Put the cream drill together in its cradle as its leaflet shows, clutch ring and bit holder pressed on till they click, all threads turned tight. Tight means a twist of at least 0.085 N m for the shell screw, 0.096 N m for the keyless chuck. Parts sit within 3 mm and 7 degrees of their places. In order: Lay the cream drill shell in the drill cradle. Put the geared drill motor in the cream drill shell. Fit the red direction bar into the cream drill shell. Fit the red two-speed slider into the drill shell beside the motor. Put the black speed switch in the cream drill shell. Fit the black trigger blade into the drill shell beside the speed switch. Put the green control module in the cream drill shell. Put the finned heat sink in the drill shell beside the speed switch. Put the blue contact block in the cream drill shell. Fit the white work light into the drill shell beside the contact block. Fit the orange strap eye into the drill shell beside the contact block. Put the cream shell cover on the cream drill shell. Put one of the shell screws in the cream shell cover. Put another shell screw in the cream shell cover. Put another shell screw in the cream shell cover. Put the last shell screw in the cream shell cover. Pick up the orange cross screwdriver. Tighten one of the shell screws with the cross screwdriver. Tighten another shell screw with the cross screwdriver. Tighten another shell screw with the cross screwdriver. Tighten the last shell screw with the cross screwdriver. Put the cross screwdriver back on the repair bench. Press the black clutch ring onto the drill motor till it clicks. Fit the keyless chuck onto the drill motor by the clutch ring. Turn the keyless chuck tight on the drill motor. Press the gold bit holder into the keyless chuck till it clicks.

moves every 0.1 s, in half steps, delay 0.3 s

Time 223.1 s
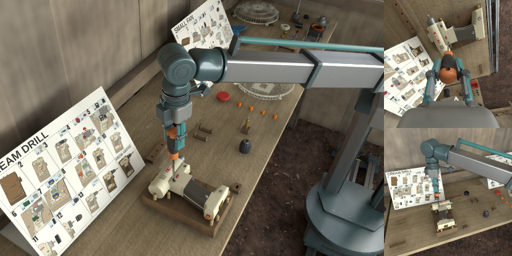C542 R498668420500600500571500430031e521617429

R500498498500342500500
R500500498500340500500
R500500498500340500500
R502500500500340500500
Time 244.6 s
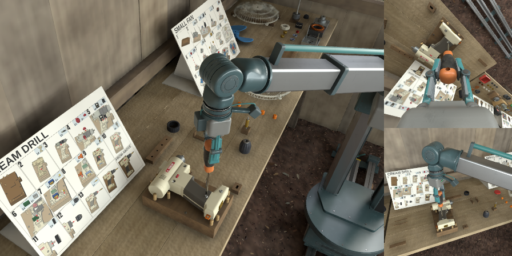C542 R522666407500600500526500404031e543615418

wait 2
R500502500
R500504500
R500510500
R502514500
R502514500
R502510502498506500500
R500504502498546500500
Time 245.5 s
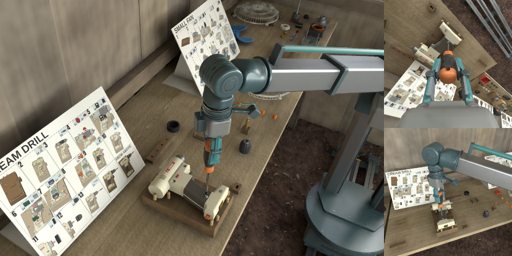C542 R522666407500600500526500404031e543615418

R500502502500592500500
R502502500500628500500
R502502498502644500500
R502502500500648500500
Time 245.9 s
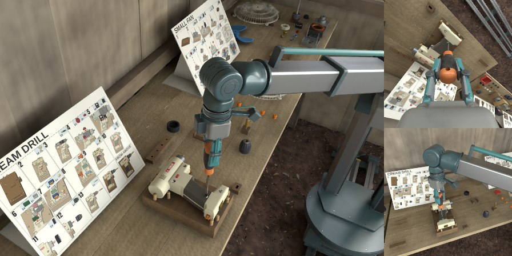C542 R522668408500600499521500402031e543617419

R502502500500650500500
R500502500500652500500
R500502498500652498500
R500502498500652498500
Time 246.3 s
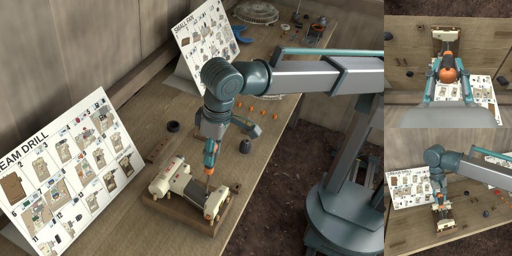C542 R522668408500600500450500413031e544617419

R500502498500650498500
R500502498500650500500
R500502498500652500500
R500502498500652500500
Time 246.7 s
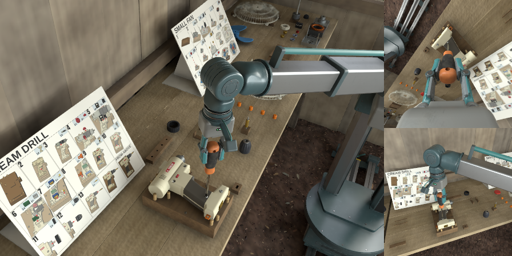C542 R522668408500600500405500469031e544617419

R498502498500652500500
R498502500500652498500
R498502500500652498500
R498502500500652500500
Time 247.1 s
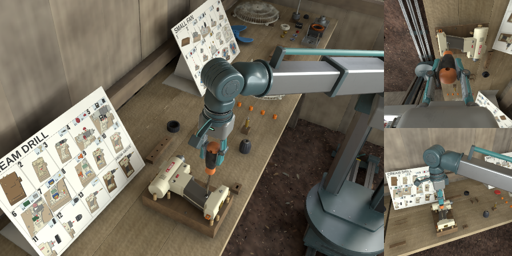C542 R522668407500600500419500559031e544617418

R498502500500650500500
R498502500500650500500
R498502500500652500500
R498502502500652500500
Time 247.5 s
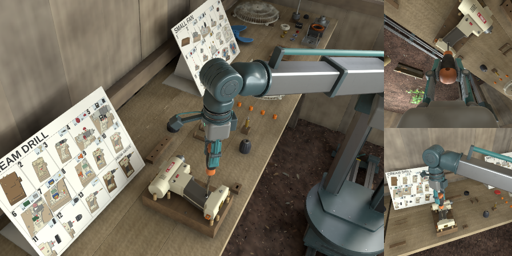C542 R522668407500600500490500599031e544617418

R500502502500652500500
R500502502500652500500
R500502502500652500500
R500502502500652500500
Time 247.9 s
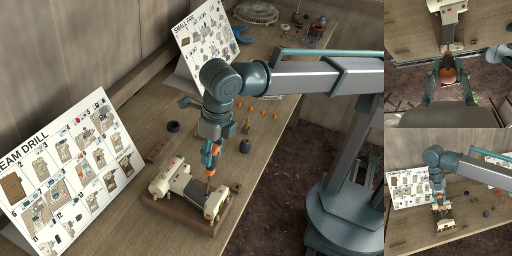C542 R522668407500600500567500574031e543617418

R500502502500650500500
R500502502500650500500
R500502502500644498500
R500502500500606498500
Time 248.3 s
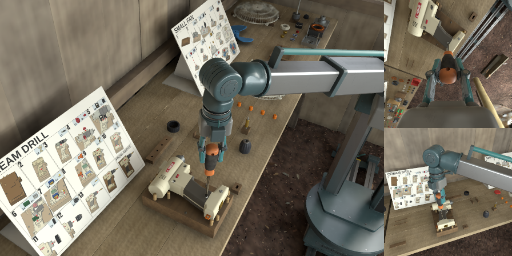C542 R522668407500600500600500500031e543617419

hold
hold
R500502500500506500500
hold
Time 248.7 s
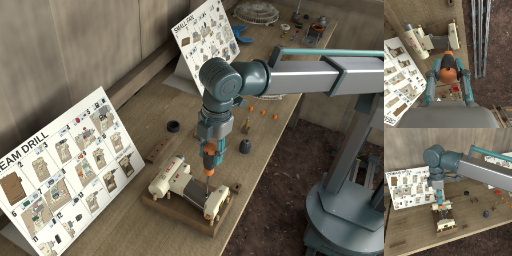C542 R522668408500600499571499430031e543618419

hold
R500496500500496500500
R500492500500492500500
R500492500500486500500
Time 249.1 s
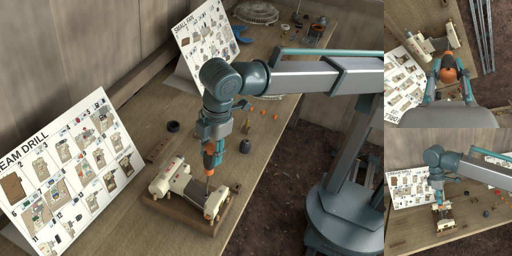C542 R522668408500600499563500423031e543618419

R500492500500476500500
R500496500500438500500
R500498498500396500500
R500500498500364500500
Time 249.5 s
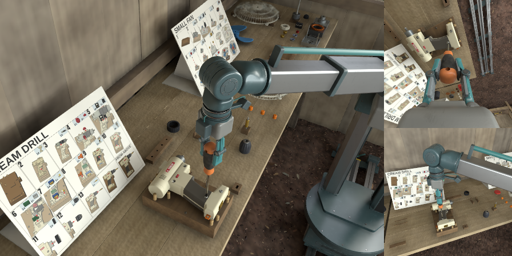C542 R522668408500600499567500426031e543617419

R500500498500348500500
R500500498500344500500
R500500498500342500500
R500500498500342500500
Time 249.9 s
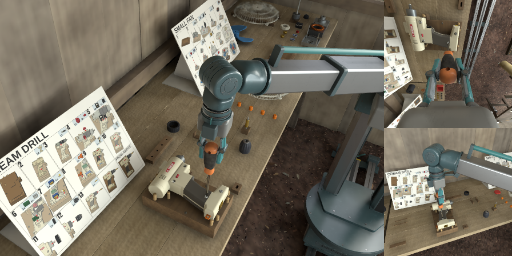C542 R522667407500600500596500472031e543616419

R500500498500340500500
R500500500500340500500
R502500500500340500500
R502500500500340500500
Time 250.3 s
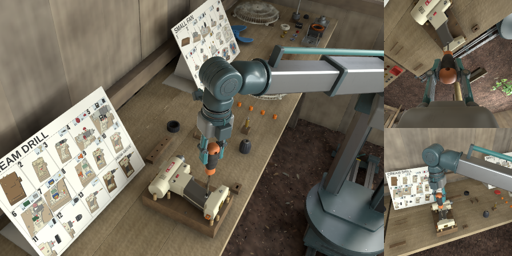C542 R522667407500600500583500555031e543617418

R502498500500340500500
R502498500500340500500
R502498500500342500500
R502500500500342500500
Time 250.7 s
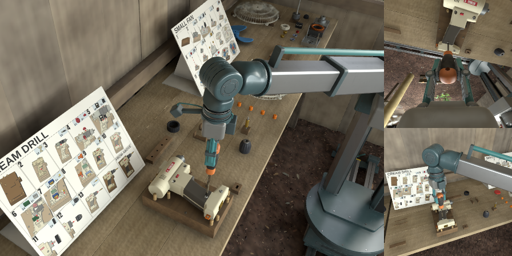C542 R522667407500600500510500599031e543617418

R500500502500340500500
R500500502500340500500
R500500502500340500500
R500500502500340500500
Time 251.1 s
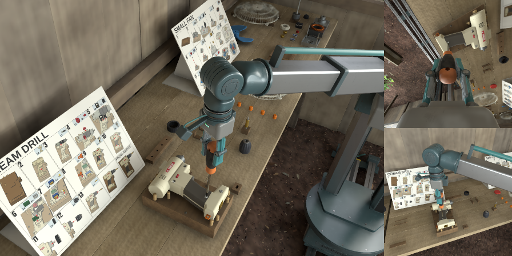C542 R522667407500600500430500571031e544616418

R500500502500340500500
R500500502500340500500
R500500502500350500500
R500504500500390500500
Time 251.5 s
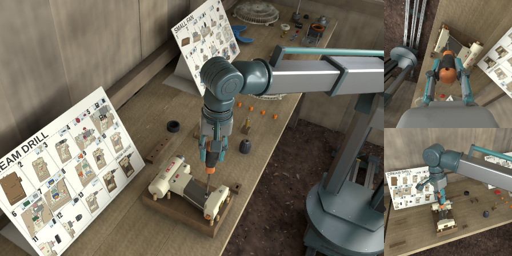C542 R522667407500600500400500491031e544617418

R500508500500438500500
R500508500
R500506500500500500500
R500504500500548500500
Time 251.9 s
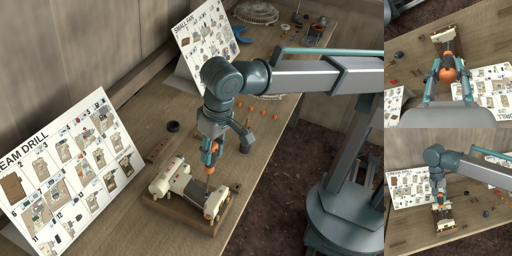C542 R522668408500600500434500425031e544617419

R500504500500598500500
R500502500500638500500
R500502498500656500500
R500502498500662500500
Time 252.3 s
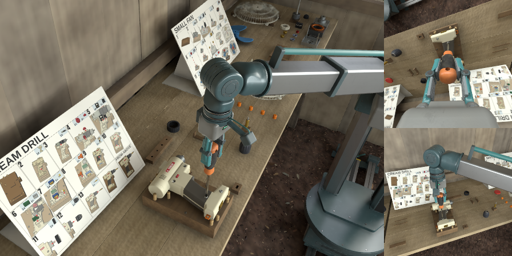C542 R522668408500600500430500429031e544618419

R500502498500664500500
R500502498500662500500
R500502498500662500500
R498502498500662500500
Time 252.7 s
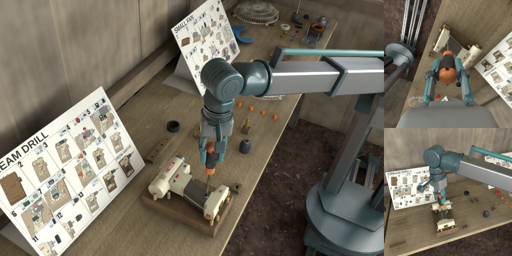C542 R522668407500600500400500494031e544618419

R498502500500662500500
R498502500500662500500
R498502500500662500500
R498502500500662500500
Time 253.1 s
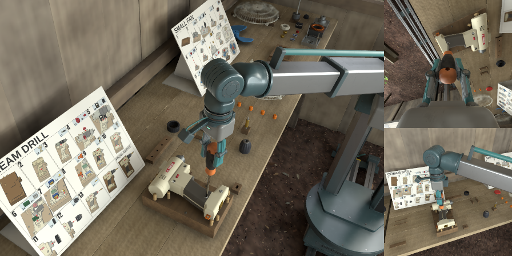C542 R522669407500600500441500581031e544618418

R498502500500662500500
R498502502500664500500
R498502502500664500500
R498502502500662500500
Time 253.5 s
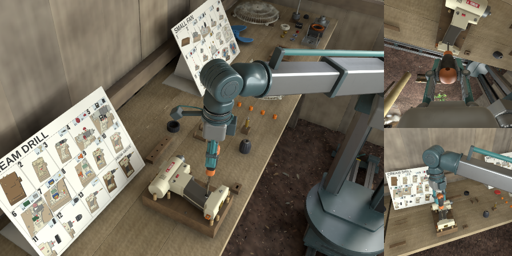C542 R522669407500600500527500596031e544618418

R500502502500662500500
R500502502500662500500
R500502502500662500500
R500502502500662500500
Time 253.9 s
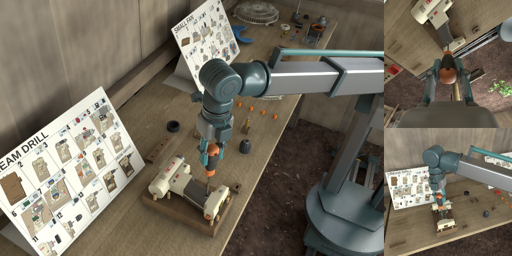C542 R522669407500600500592500539031e543618418

R500502502500654500500
R500502500500614500500
R500502500
hold
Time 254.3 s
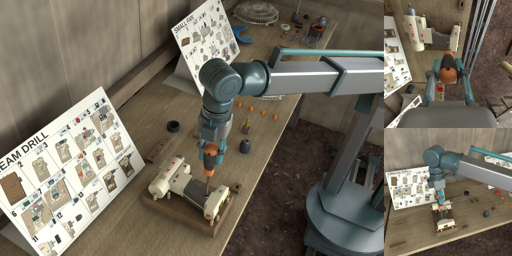C542 R522669407500600499588500453031e543618419

hold
hold
hold
R500496500500496500500
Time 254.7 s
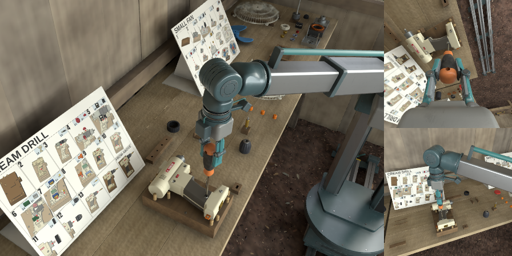C542 R522669408500600499564500423031e543618419

R500492500500492500500
R500492500500488500500
R500492500500476500500
R500496500500438500500
R498498498500396500500
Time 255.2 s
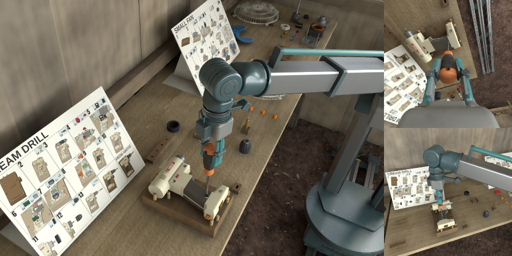C542 R522668408500600500564500424031e543618419

R500500498500362500500
R500500498500348500500
R500500498500342500500
R500500500500342500500
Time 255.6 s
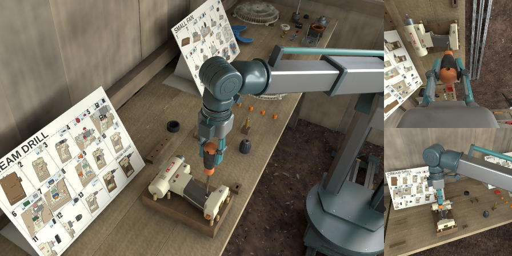C542 R522668407500600500588500452031e543617419

R500500498500342500500
R502500498500342500500
R502500498500340500500
R502500500500340500500
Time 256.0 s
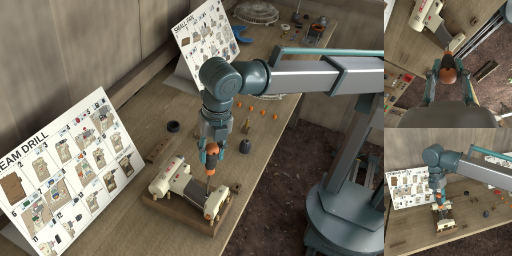C542 R522668407500600500593500536031e543617418

R502498500500340500500
R502498500500340500500
R502498500500340500500
R502500500500340500500
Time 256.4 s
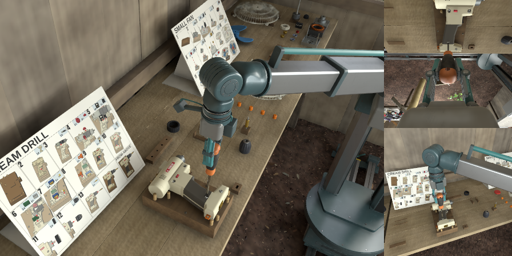C542 R522668407500600500542500591031e543617418

R500500502500340500500
R500500502500342500500
R500500502500342500500
R500500502500342500500
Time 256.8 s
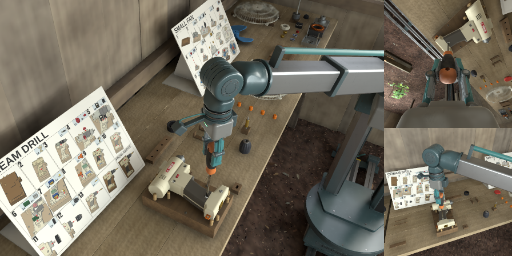C542 R522668407500600500447500585031e544617418

R500500502500340500500
R500500502500340500500
R500500502500340500500
R500500502500348500500
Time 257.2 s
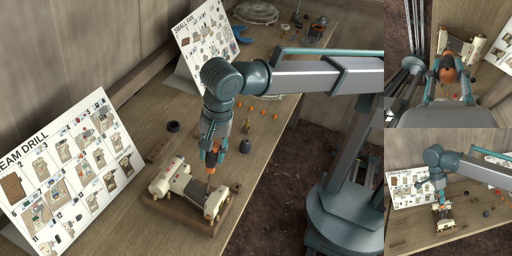C542 R522668407500600500403500524031e544617418

R500504500500390500500
R500508500500436500500
R500508500
R500506500500500500500
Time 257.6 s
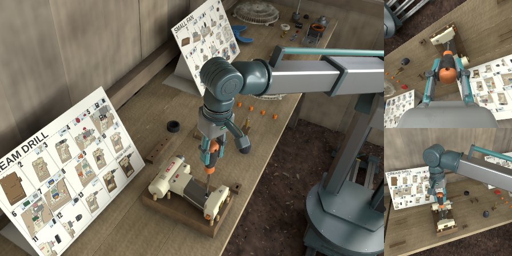C542 R522668408500600500426500433031e544617419

R500504500500548500500
R500504500500600500500
R500504500500638500500
R502502498500656500500
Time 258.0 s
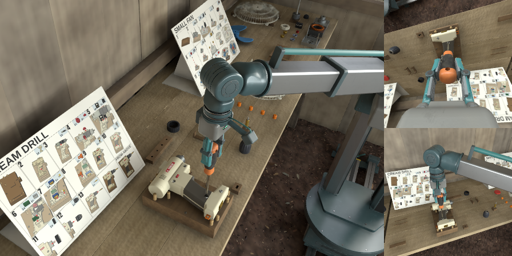C542 R522668408500600500438500422031e544618419

R500502498500662500500
R500502498500662500500
R500502498500662500500
R498502498500662500500
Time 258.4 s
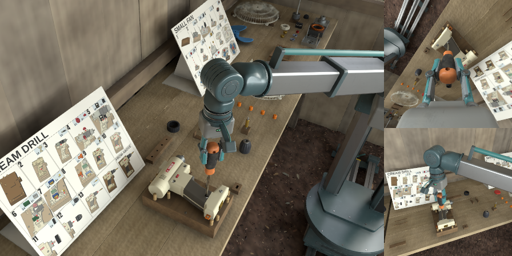C542 R522669407500600500402500482031e544618419

R498502498500662500500
R498502500500664500500
R498502500500662500500
R498502500500662500500
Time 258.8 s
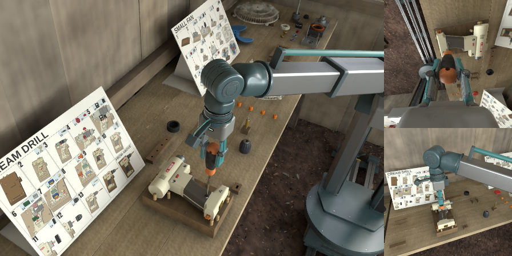C542 R522669407499600500418500557031e544618418

R498502500500662500500
R498502500500664500500
R498502502500664500500
R498502502500662500500
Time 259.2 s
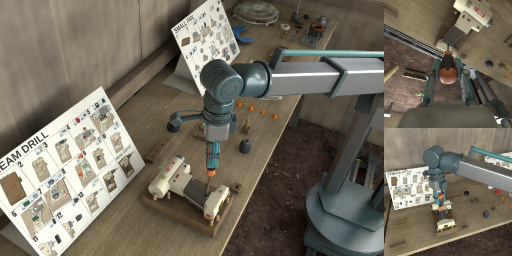C542 R522669407500600500505500600031e544618418

R498502502500662500500
R500502502500662500500
R500502502500662500500
R500502502500662500500
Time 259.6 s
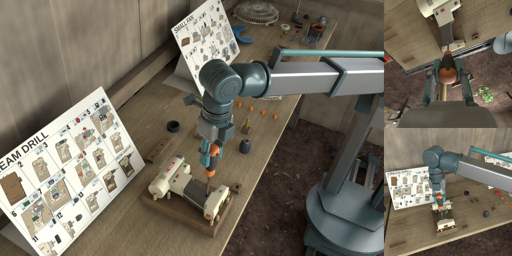C542 R522669407500600500581500558031e543618418

R500502502500662500500
R500502502500654500500
R500502500500614500500
R500502500
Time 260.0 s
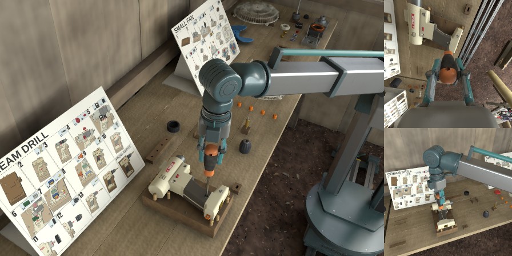C542 R522669407500600499596500473031e543618419

hold
hold
hold
hold
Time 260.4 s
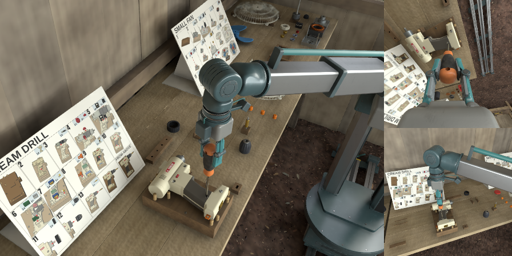C542 R522669408500600499565500424031e543618419

R500496500500496500500
R500492500500492500500
R500492500500488500500
R500492500500476500500
R500496500500438500500
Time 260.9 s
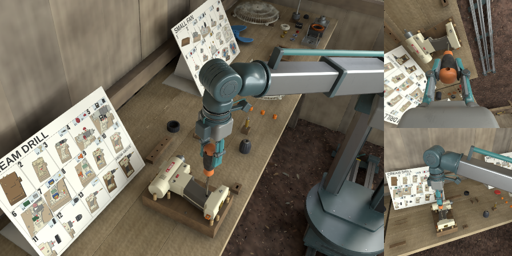C542 R522669408500600500564500423031e543618419

R500498498500396500500
R500500498500362500500
R500500498500348500500
R500500498500342500500
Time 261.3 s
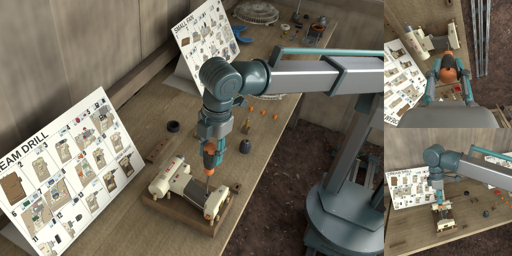C542 R522668407500600500573500432031e543617419

R500500498500342500500
R500500498500342500500
R500500500500342500500
R500500500500340500500
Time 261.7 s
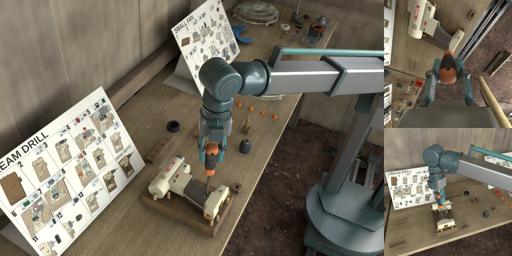C542 R522668407500600500599500515031e543617418

R502500500500340500500
R502498500500340500500
R502498500500340500500
R502498500500340500500
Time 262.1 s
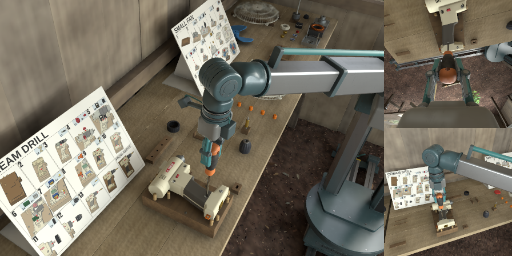C542 R522668407500600500552500586031e543617418

R502500500500340500500
R502500500500342500500
R502500500500342500500
R500500502500340500500
